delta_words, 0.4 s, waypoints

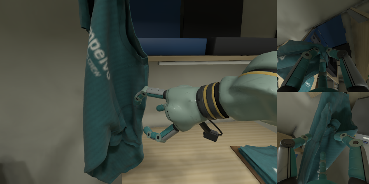R 30 160 313, -58 47 66, -75 0 -66, 69, tips 0 -43 147, 37 21 147, -37 21 146. L -89 -213 374, 4 28 96, -8 -96 28, 0, tips 0 10 148, 4 -5 148, -5 -3 148. Base. Head -8 18. Camera 588, 0 31 95, 100 0 0

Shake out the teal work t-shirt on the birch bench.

R left 21 up 1 away 24 tipaway 0t500500500i500500500m500500500 L right 2 tipaway 0 open 53t500464473i462524457m539523457 B500500500
